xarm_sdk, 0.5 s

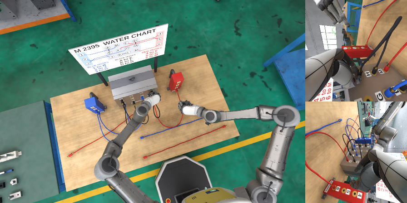R 663 -84 201, 73 -8 -67, 10 99 0, 14, tips 15 29 134, 17 72 136, 7 47 80, -11 43 71. L 791 95 187, 74 -1 -67, 1 100 0, 6, tips 17 -38 132, 17 -71 136, 7 -49 67, -11 -47 60. Base. Camera 458 199 1350, 23 -8 -97, -29 -96 1
right.set_servo_cartesian([663.3, -84.3, 200.8, -180.0, 47.6, 174.2])
right.set_gripper_position(114)
right.move_thumb(15.1, 29.4, 133.7)
right.move_index(16.7, 72.1, 135.6)
right.move_middle(6.6, 47.0, 80.3)
right.move_ring(-10.9, 43.4, 71.1)
left.set_servo_cartesian([790.9, 94.6, 187.4, 179.9, 48.1, 179.2])
left.set_gripper_position(50)
left.move_thumb(16.6, -37.6, 132.4)
left.move_index(16.9, -70.8, 135.9)
left.move_middle(7.3, -48.9, 67.5)
left.move_ring(-10.8, -47.1, 60.4)
base.move(0.0, 0.0, 0.0)

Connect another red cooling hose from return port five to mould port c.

right.set_servo_cartesian([643.0, -69.9, 202.7, -180.0, 48.3, 167.2])
right.set_gripper_position(117)
right.move_thumb(15.6, 29.3, 133.7)
right.move_index(16.5, 71.8, 135.6)
right.move_middle(6.5, 47.2, 80.5)
right.move_ring(-10.9, 43.4, 71.2)
left.set_servo_cartesian([715.1, 122.8, 236.5, 179.4, 48.5, 184.8])
left.set_gripper_position(108)
left.move_thumb(15.3, -29.8, 134.5)
left.move_index(15.9, -71.9, 135.4)
left.move_middle(6.8, -47.3, 78.3)
left.move_ring(-10.8, -43.6, 71.0)
base.move(-0.2, 0.0, 0.0)
